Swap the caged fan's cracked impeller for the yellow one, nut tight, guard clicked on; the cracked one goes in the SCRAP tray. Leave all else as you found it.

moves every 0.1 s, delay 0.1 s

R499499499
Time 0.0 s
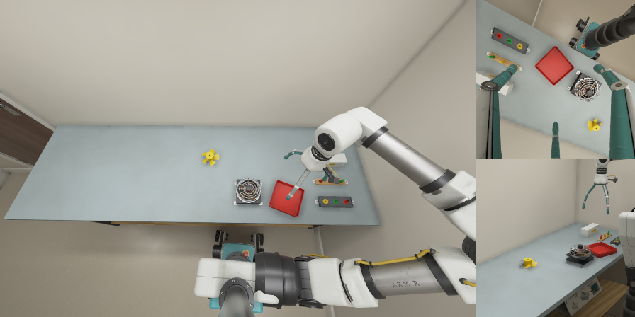C563 R562659310500600500400500507175t500404700i583548700m417548700e620584243

B500504505
B498515517
B496529533
B493543548
B492554560
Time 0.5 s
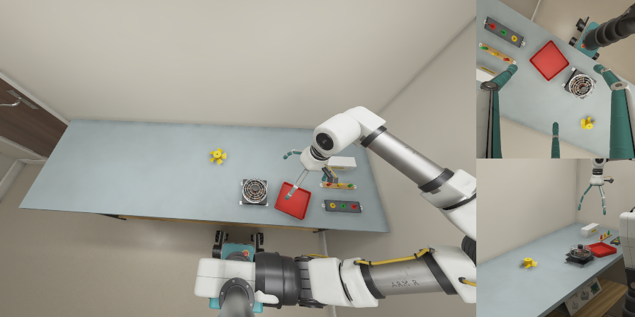C563 R558660311499600500400499507175t500404700i583548700m417548700e616584242

B491560567
B490560569
B490556567
B491549560
B493539548
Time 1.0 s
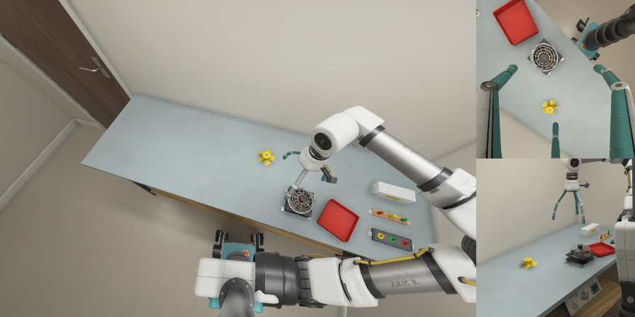C563 R561659310501600500400501507175t500404700i583548700m417548700e623583240

B495527534
B498514517
hold
hold
hold
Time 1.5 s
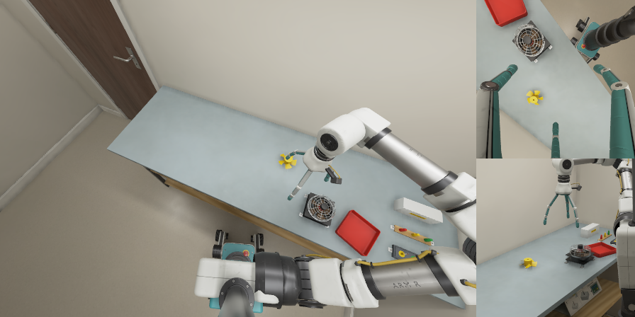C563 R565659310500600500400500507175t500404700i583548700m417548700e624585242

hold
hold
hold
hold
hold
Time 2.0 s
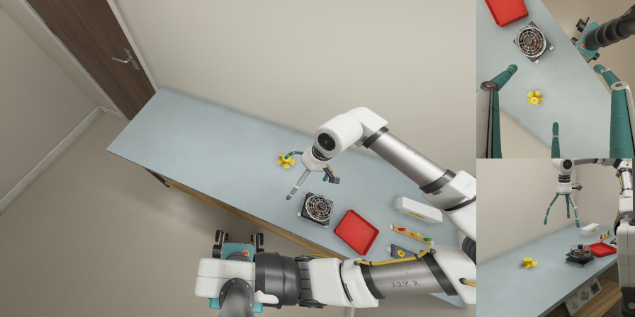C563 R562659310500600500400500507175t500404700i583548700m417548700e620584243

hold
hold
R504501496500503500500t500504500i497498500m503498500
R509503494500506500500t500509500i492495500m508495500
R519506489500508500500t500512500i490494500m510494500
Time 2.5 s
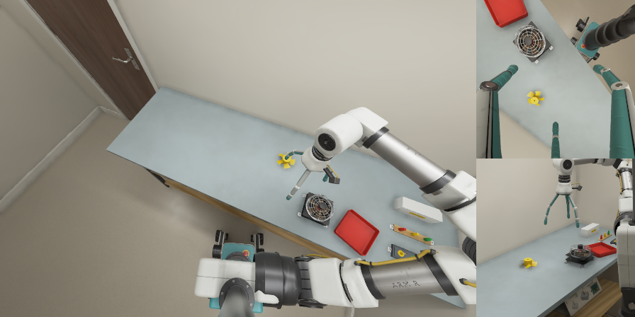C563 R563660310500600500400500508174t500407700i581547700m419547700e620585242

R527509486500509500500t500511500i490495500m510495500
R534513482500510500500t500511500i490495500m510495500
R537516480500511499500t500511500i490495500m510495500
R538519479500512499500t500511500i491494500m509494500e531540474
R538521480500512499500t500511500i491494500m509494500
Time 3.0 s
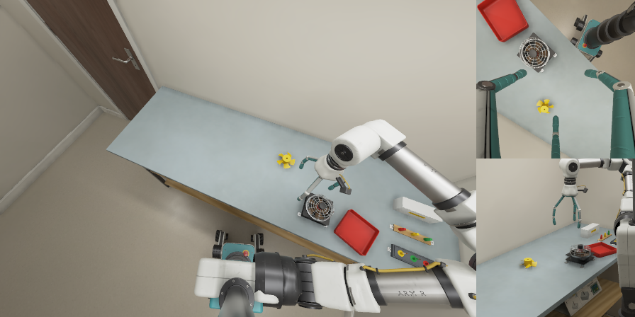C563 R575664304499600500402499522135t500426700i564537700m436537700e628592234

R538524481500512500500t500511500i491494500m509494500
R537527481500512500500t500511500i490495500m510495500
R534530482499513499500t500511500i490495500m510495500
R531533483499513499500t500511500i490494500m510495500
R527537486499513499500t500512500i490494500m510494500e519555484
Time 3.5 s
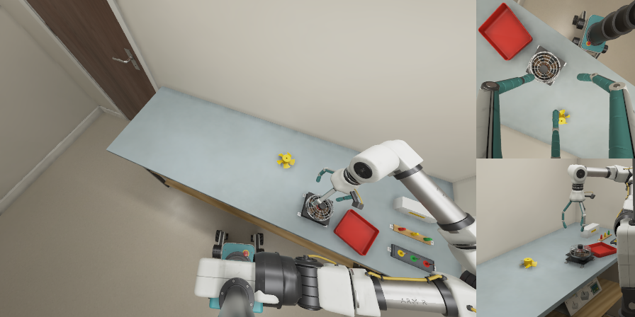C563 R590675297499600500408499538100t500444700i549529700m451529700e639611225

R523540488500512499500t500512500i490494500m510494500e513544480
R517543490500512499500t500512500i490494500m510494500e505523478
R512543492500512499500t500512500i490494500m510494500e500509479
R507540494500512499500t500512500i489494500m510494500e498501484
R504534496500512500500t500506500i491495500m509494500e498500489
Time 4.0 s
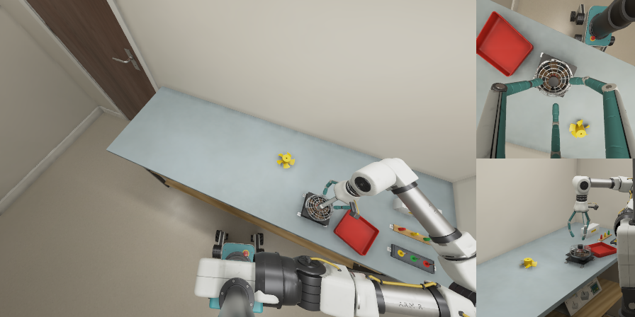C563 R598692293500600500415500553062t500464700i533519700m467519700e643625218

R501526498500512500500t500505500i495497500m505497500
R500519499500512500500t500505499i495497499m505497499
R499515500500512500500t500514496i485491495m515492495
R498513500500511500500t500499500i499500500m501500500
R498512500500510500500t500495501i504502501
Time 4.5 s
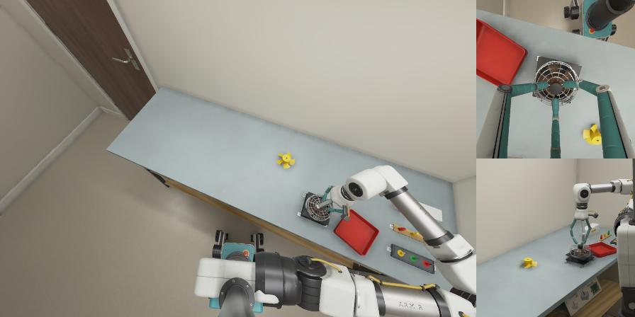C563 R599701293500600500424500565037t500475698i522512698m478513698e643626216

R498511500500509499500
R499507499
R498504499500504500500
hold
hold
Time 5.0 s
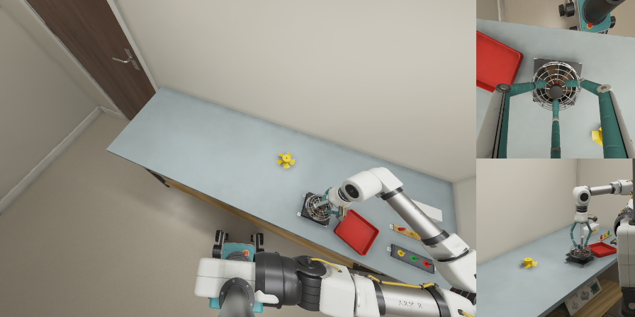C563 R599706293500600500432500574046t500470699i525514699m475515700e644626216

hold
R499498500
hold
R499498501t500505500i496498500m504497500
R498498502
Rt500505500i496498500m504497500
R498498502t500504500i496498500m505498500
Rt500504500i496498500m505498500
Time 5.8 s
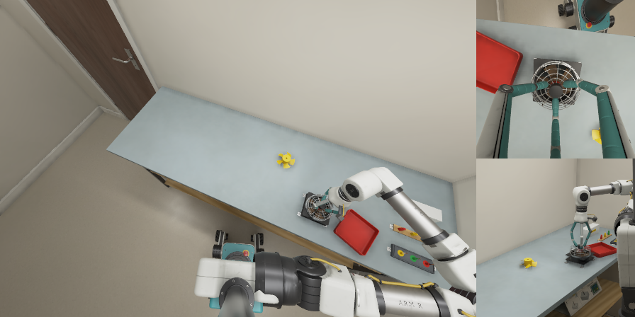C563 R599706293500600500433500574036t500475699i522512699m479512700e644626217

Rt500504500i496498500m505498500
R498499500t500504500i496498500m504497500
Rt500505500i496498500m500499500
Rt500506498i493496498m508495497
Rt500518494i478487491m524486490
Rt500529488i464479482m538478481
Rt500532486i461478479m540477478
Rt500531487m539477479
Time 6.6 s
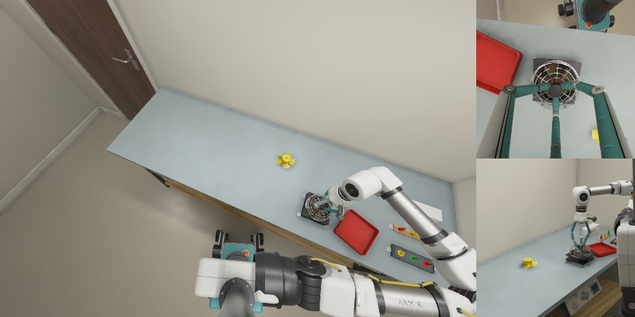C563 R599706293500600500433500574023t500483698i516509699m486510699e644627217

Rm538476479
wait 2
R498496500
R498495500
R498493500
R498491500
R497489500
R498490499
R498491499
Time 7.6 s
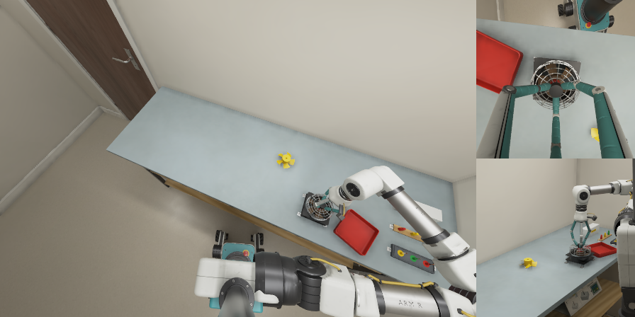C563 R599704294500600500433500574022t500483698i516510699m485510699e644626217

R499490499
R498489500
R498487500
R499483501
R501479504
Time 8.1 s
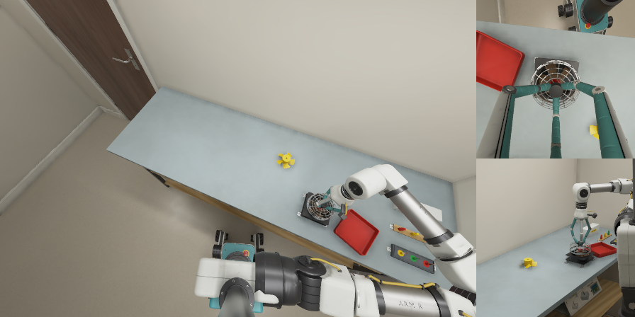C563 R599700293500600500433500574022t500483698i516510699m485510699e643626217

R507477516
R514478529
R520484541e498486526
R523490547t500529488i461478479e493471527
R525494552
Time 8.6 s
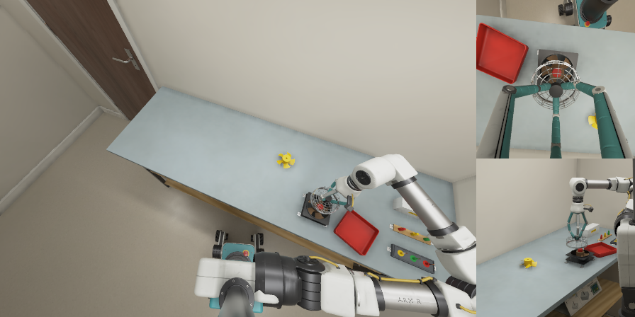C563 R603693301499600499433500574022t500483698i516510699m485510699e644625222

R526497555
R528502557
R527509555
R522522545
R516536533
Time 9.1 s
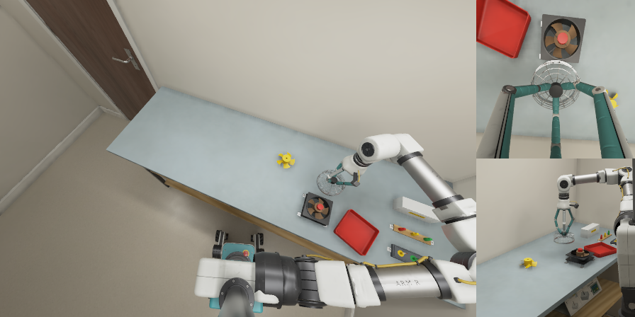C563 R614693322499600498433501574022t500483698i515510699m485509699e638610237

R510546519
R505550509
R501545503e506519510
R499537500
R499527499
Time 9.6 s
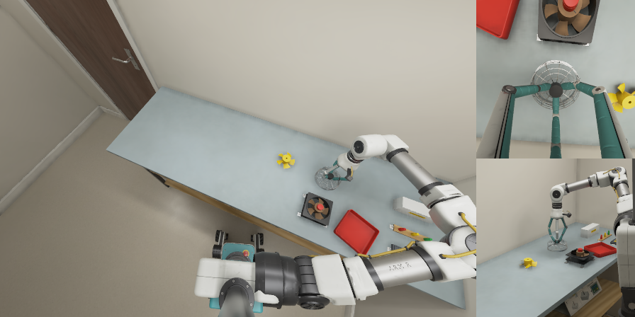C563 R618709331499600499433500574022t500483698i515510699m485509699e637613247

R499518499
R499510498
hold
R498501499
hold
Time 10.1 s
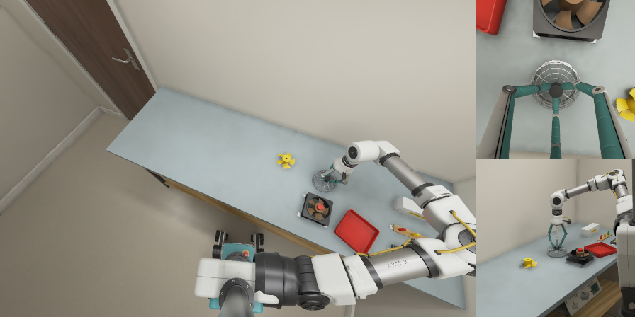C563 R618717331500600500433500574022t500483698i515510699m485509699e638615248

hold
R499499499
Rt500526490i465480482m536479482
Rt500512496i483491494m517490494
R499498499t500499500i500500501m500500501
Rt500499500i501500500m499500500
Rt500499500i501501500m499501500
Rt500499499i501501499m499501499
Rt500497500i503502500m498502500
Rt500494501i505502500m494503500
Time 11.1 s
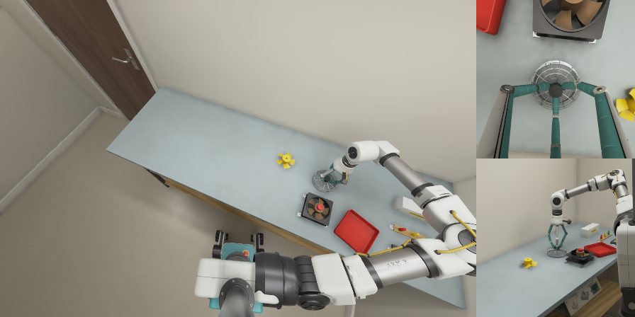C563 R618717331500600500433500574029t500479698i518511699m482511699e638615248

R499497499t500495501m495502500
R499492499
R499484499
R497471496
R495459492
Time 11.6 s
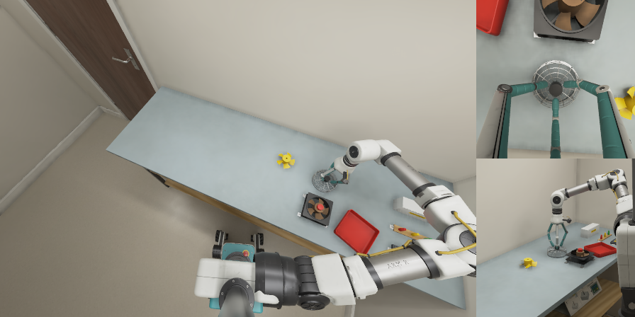C563 R618715331500600500433500574039t500474699i522513699m477513699e638615248

R489457481500502500500
R482462468e507503467
R476474454500503500500
R472485446500503500500
R469494442500503500500
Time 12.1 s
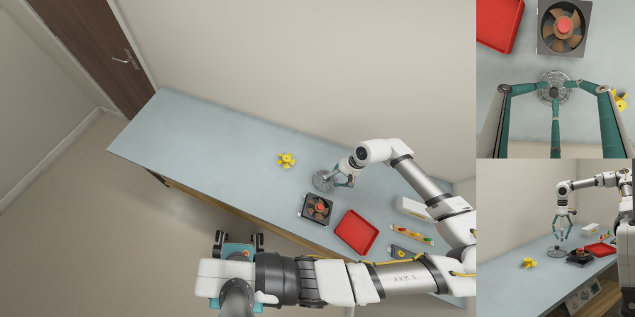C563 R613701320499600500434499575039t500474699i522513699m477513699e639614238

R467498441499503499500e507516457
R468502443499503499500e500502459
R470506446499503500500e495491460
R476513457499503500500e496494469
R484519471499503501500
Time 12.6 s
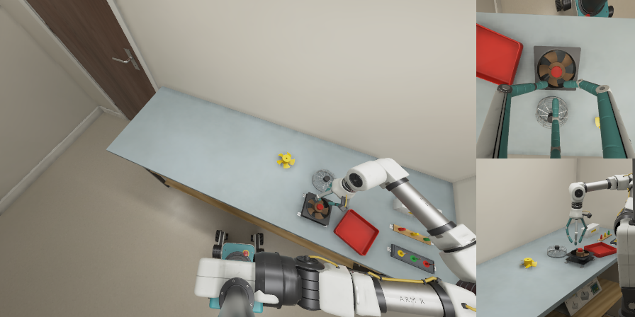C563 R602702299500600501438500578039t500474699i522513699m477513699e642618221

R492522485
R496522494
R498516498500501500500
hold
hold
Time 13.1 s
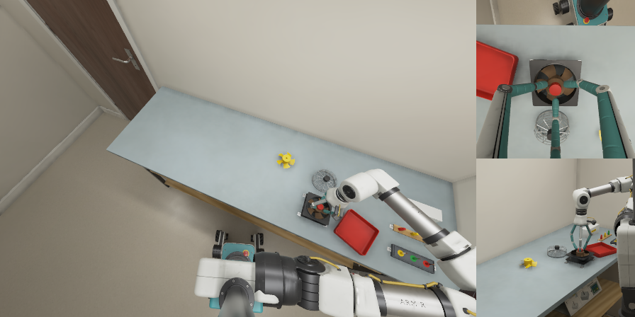C563 R599710293500600500440500580039t500474699i522513699m477513699e641619217

hold
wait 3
R497498499
R496498499
hold
R497498500
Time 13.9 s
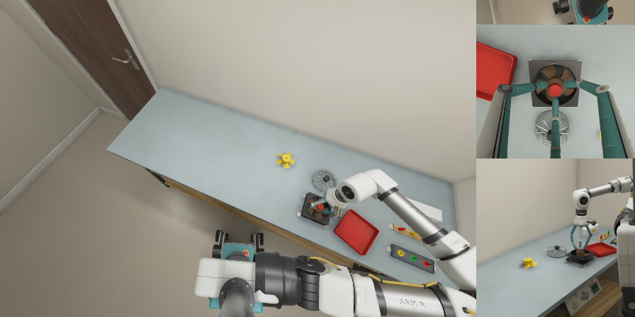C563 R599710293500600500440500580039t500474699i522513699m477513699e642619217

hold
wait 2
Rt500504500i497498500m504498500
hold
Ri497498500m504498500
Rt500503500i497498500m504498500
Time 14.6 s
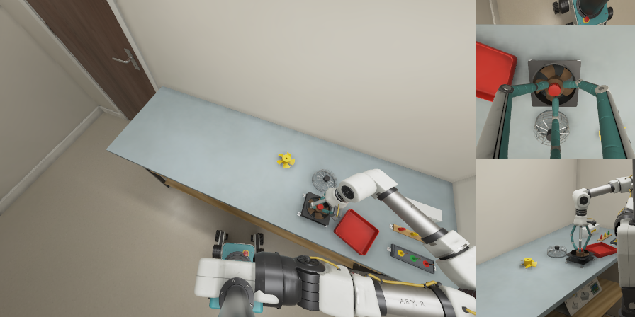C563 R599710293500600500440500580033t500477699i520512699m480512699e642619218

Rt500503500i497498500m504498500
Rt500504500i497498500m504498500
Rt500499500i497498500m504498500
Ri497498500m499500500
Rt500498500i497498501m499500500
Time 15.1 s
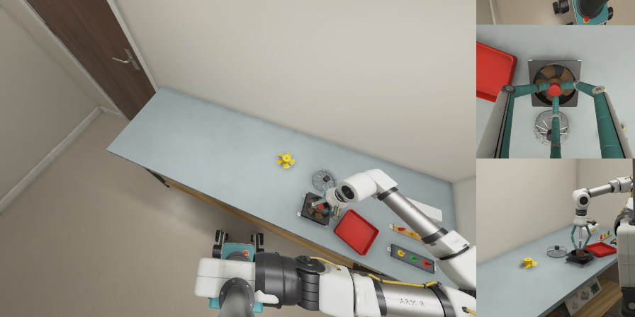C563 R599710293500600500440500580025t500479699i515509699m484510700e642619218

Ri497498500
Ri496498500
Rt500508498i490494496m511494496
Rt500518495i479488491m523487491
Rt500522492i473484486m528484487
Rt500516494i478487490m521487491
Ri479486490
Rt500515495
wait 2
R500499499500493500500
R500500499500486500500
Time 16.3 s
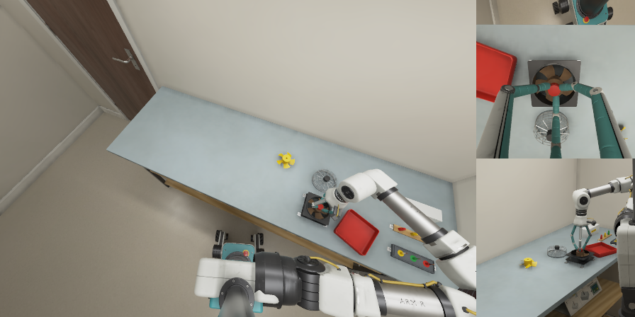C563 R599710293500600500440500580020t500481698i511508699m486509699e642619218

R501500499500477500500t500517495i478484489m522485490
R500500499500469500500t500519494i475483488m525483489
R500500499500460500500t500522492i472481485m528481486
R500500499500452500500t500523492i471480484m530480485
R500500500500443499500
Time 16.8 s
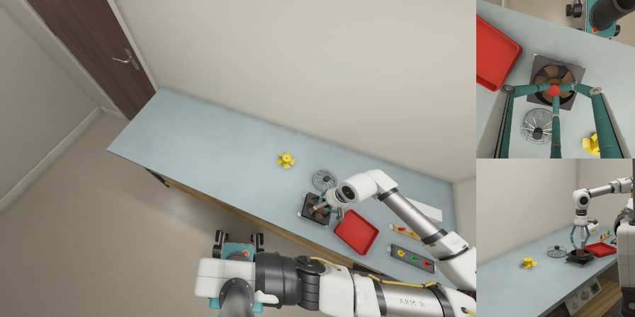C563 R599710293500600500422500562020t500481698i511508699m486509699e643621217

R500500500500435499500
R500500500500429499500
R500500501500427500500
R500500501500426500500
R500500501500426500500
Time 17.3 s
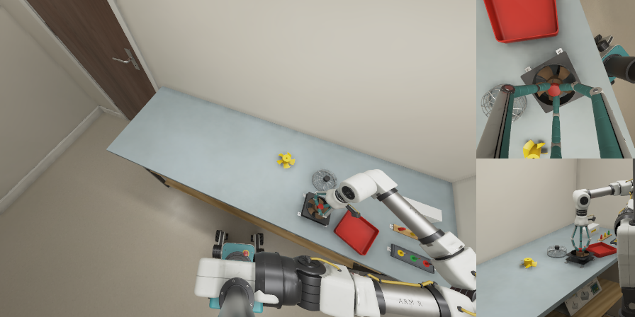C563 R599710293500600500403500476019t500481698i511508699m487509698e644626218

R499500501500426500500
R499500502501425500500
R498500502501425500500
R498500502501425500500i471479484m528480485
R497500502500425500500
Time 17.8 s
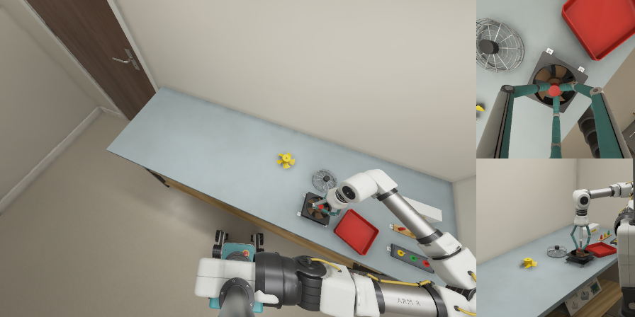C563 R599710293500600500468500405019t500481698i511508699m487509698e645629218

R497500502500425500500
R496499501500426500500i472479485m528479486
R496499501500426500500e502507497
R496500501500426500500
R495500500500425501500
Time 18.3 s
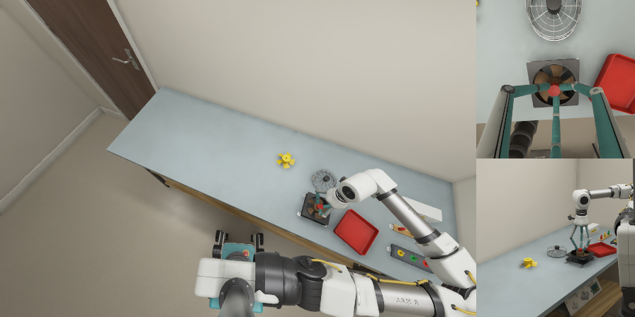C563 R599710293501600500563499422019t500481698i512507699m487509698e645632218

R495500500500425501500
R495500499500425501500
R495500499500425500500
R495500498500425500500
R496500498500425500500
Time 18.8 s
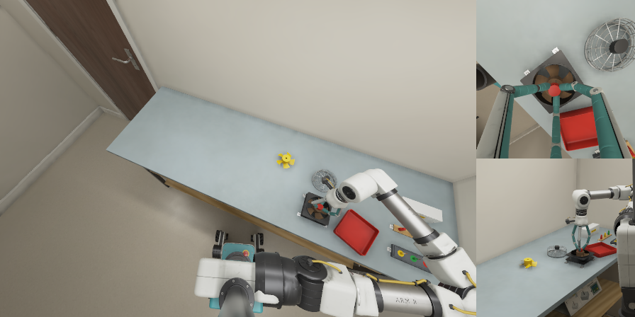C563 R599710293500600500599500512019t500481698i512508699m487509698e645635218

R496500498499425500500
R496500497499425500500
R497500497499425500500
R497500497499426500500
R498500497499429500500m527478486
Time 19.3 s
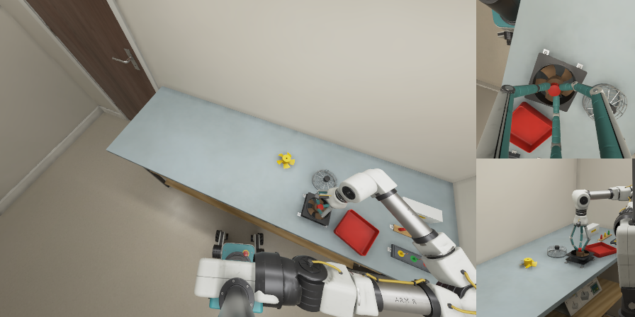C563 R599710293500600501543499590019t500481698i512508699m487509698e646636218

R498500497499448500500
R499500497500469500500i471478484
hold
hold
hold
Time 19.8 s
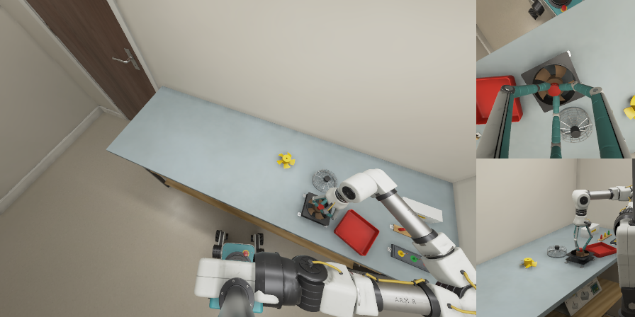C563 R599710293500600501480499598019t500481698i512507699m487509698e646636217

hold
R499499499500500500500
hold
hold
hold
R499499499
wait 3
Rt501522493i472480485m526480487
R499500498500501500500t500510497i486490494m512490495
R499500498499502500500t500499500i500500501m500500501
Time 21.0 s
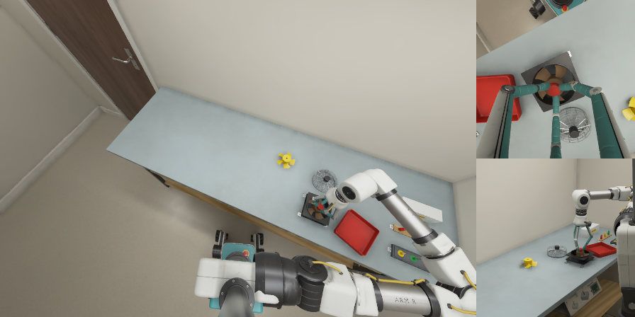C563 R599710294500600501478499598019t500481698i511507699m487509698e646636218

R499500498499507500500i501500500m499500500
R499500498499515500500t500498500i501500500m499500500
R499500499500532500500t500498500i501500499m499500499
R498500499500550500500t500498500m498499499
R498499499500563500500t500499500
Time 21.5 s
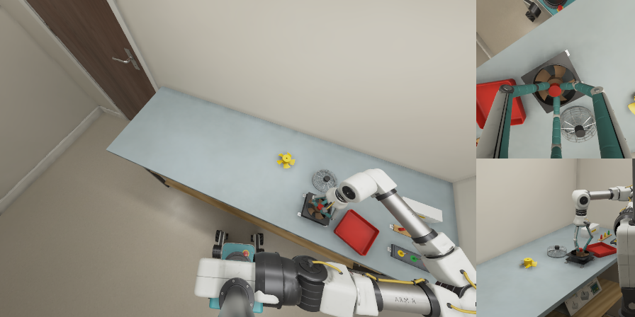C563 R599710293500600500488500599025t500479698i514509699m485512699e646636218

R498499499500569500500t500502500
R499498499500572500500t500503500
R499499499500573500500i499501499
R498498499500573500500m501498500
R498498500500573500500i498500499m501499500
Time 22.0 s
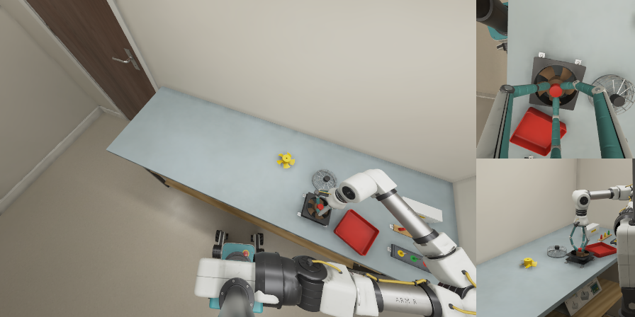C563 R599710293500600500575500567026t500480698i516509699m482511698e646634218

R498499500500573500500m501500500
R498499500500573500500i497500500e499496498
R498499500500573499500i496500500
R498499499500573499500
R499499499500573500500i496499499
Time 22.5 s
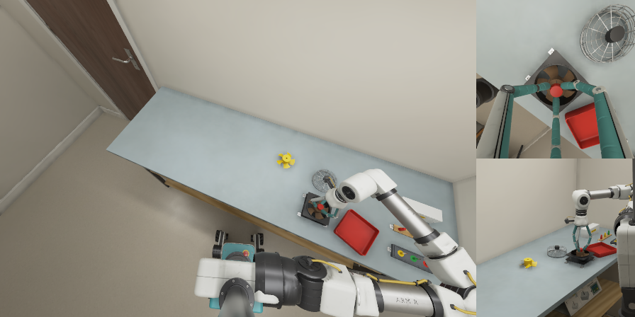C563 R599710293500600500596500474027t500480698i517509699m483511698e645633218

R499499499500573500500i495500499m501499500
R498498499500573500500
R498498499500573500500i494501499
R498498499500573500500i493501499
R497499499500573500500
